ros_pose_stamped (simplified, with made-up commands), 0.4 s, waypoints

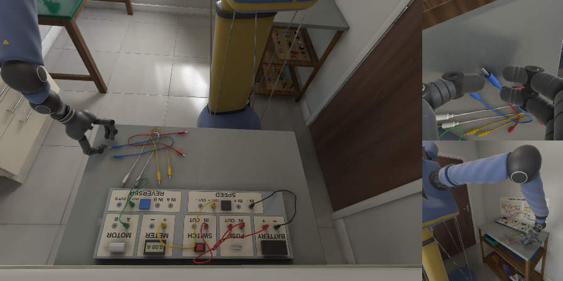R 466 -739 30, 6 38 -92, -83 54 16, 19, tips 0 -22 159, 15 20 160, -15 21 160. Base. Camera 961 -481 793, -49 17 -86, 21 97 8
pose: {position: {x: 0.4658, y: -0.7395, z: 0.0303}, orientation: {x: -0.455, y: 0.869, z: 0.155, w: 0.117}}
gripper: {position: 0.0195}
thumb: {thumb_x: 0.0000, thumb_y: -0.0216, thumb_z: 0.1586}
index: {index_x: 0.0152, index_y: 0.0202, index_z: 0.1605}
middle: {middle_x: -0.0152, middle_y: 0.0206, middle_z: 0.1599}
base: {forward: 0.0000, left: 0.0000, turn_left: 0.000}

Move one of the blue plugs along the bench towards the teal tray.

pose: {position: {x: 0.4785, y: -0.7179, z: 0.0076}, orientation: {x: -0.455, y: 0.869, z: 0.154, w: 0.117}}
gripper: {position: 0.0200}
index: {index_x: 0.0152, index_y: 0.0201, index_z: 0.1605}
middle: {middle_x: -0.0152, middle_y: 0.0212, middle_z: 0.1598}
base: {forward: 0.0001, left: 0.0000, turn_left: 0.000}
